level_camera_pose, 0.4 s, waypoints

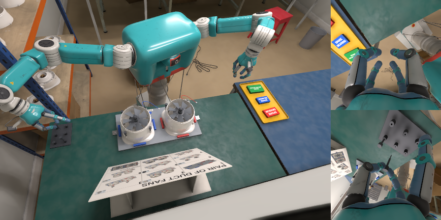R -436 655 325, 46 89 -2, 4 0 100, 7, tips 0 -10 122, 84 0 118, 0 10 123, -84 0 117. L 419 585 612, -1 100 -1, -86 -1 -51, 31, tips 0 22 123, 22 0 123, 0 -22 123, -22 0 123. Base. Camera 764, 5 84 54, 100 -6 0
R391664331546589498504500600007t500500500i500500500m500500500r500500500 L605646403499600499414499449031t500500500i500500500m500500500r500500500 B500500500

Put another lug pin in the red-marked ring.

R407652327546589500499501600000t500510495i492500504m500486492r508500504 Lt500500499i501500500m500500499
